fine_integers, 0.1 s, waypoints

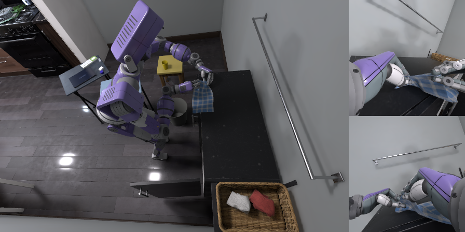R 443 149 887, 76 55 -36, 64 -49 60, 0, tips 15 41 125, 25 49 125, 4 50 126, -13 47 122. L 509 169 839, -2 -82 -57, -91 26 -33, 0, tips 15 -38 125, 17 -51 126, 3 -47 126, -12 -48 122. Base. Camera 439 -645 1750, -15 52 -84, 99 4 -15
44294,14911,88679,20192,15713,17569,0,1491,4077,12461,2510,4867,12522,436,4979,12574,-1296,4681,12172,50935,16888,83940,12846,-20340,10410,0,1452,-3807,12521,1689,-5148,12563,336,-4679,12553,-1248,-4750,12197,0,0,0

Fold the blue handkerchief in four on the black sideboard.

44246,14859,88697,20840,15950,17631,87,1752,6358,11503,1971,3587,11959,503,4290,12164,-1296,4675,12173,51240,16540,84832,10849,-23274,10244,0,1747,-6312,11548,1915,-3619,11990,446,-4069,12219,-1246,-4834,12194,5,-6,0
